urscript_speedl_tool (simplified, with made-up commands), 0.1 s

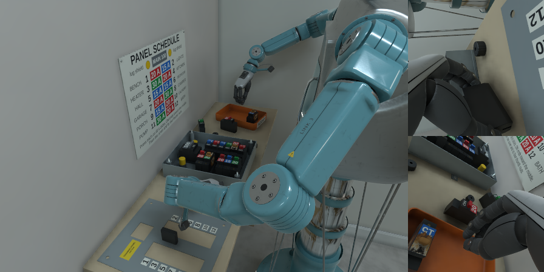R 162 529 1197, 0 100 0, -76 0 -65, 0, tips 16 42 124, 24 54 125, 6 52 126. L -24 607 661, -25 73 64, -93 0 -37, 70, tips 15 -3 125, 24 -88 125, 6 -88 125. Base. Camera 631, -2 51 86, 100 3 0

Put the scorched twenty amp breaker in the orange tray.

right: speedl(in_tool([0.094, 0.121, -0.018, 0.06, 0.02, -0.23]), a=5)
right: rq_move(133)
right: set_thumb([0.001, -0.090, 0.000])
right: set_index([0.003, 0.025, 0.000])
right: set_middle([0.002, 0.124, 0.001])
left: speedl(in_tool([0.000, 0.000, 0.000, 0.00, 0.00, 0.00]), a=5)
left: rq_move(66)
left: set_thumb([0.000, 0.000, 0.000])
left: set_index([0.000, 0.000, 0.000])
left: set_middle([0.000, 0.000, 0.000])
set_base([0.000, 0.000, 0.00])
